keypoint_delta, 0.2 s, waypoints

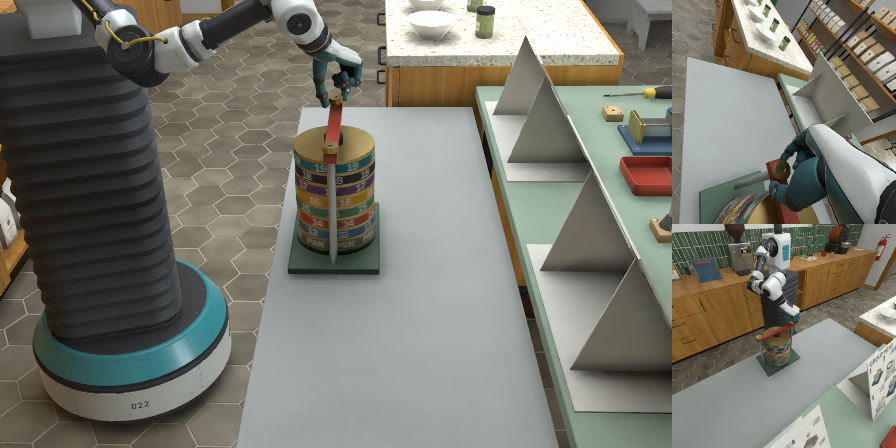R -16 610 1424, 0 100 -1, 73 1 68, 19, tips 16 23 124, 15 70 126, 7 43 73, -10 40 64, -21 39 59. Base. Camera 878, -1 54 84, 100 2 0

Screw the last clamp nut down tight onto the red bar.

R501500499514500499486500504t499504501i500495500m500500501r500500501l500500501 B500500500
